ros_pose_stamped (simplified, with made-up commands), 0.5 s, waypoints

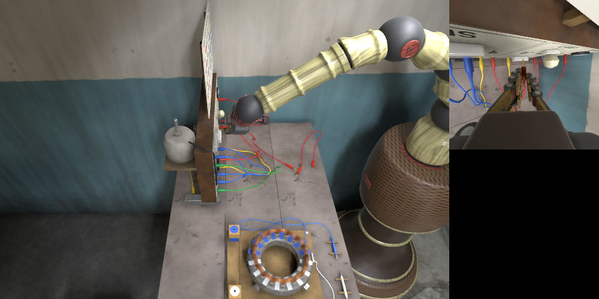R 774 -47 218, 20 -58 -79, -1 -81 59, 9. Base. Camera 764 782 984, 3 -68 -73, -100 -1 -3
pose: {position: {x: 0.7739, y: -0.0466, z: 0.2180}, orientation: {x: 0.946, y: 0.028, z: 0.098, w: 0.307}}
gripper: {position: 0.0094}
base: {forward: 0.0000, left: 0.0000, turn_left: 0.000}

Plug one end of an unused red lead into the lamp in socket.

pose: {position: {x: 0.7772, y: -0.0466, z: 0.2176}, orientation: {x: 0.946, y: 0.029, z: 0.099, w: 0.307}}
gripper: {position: 0.0000}
base: {forward: 0.0005, left: 0.0000, turn_left: 0.000}
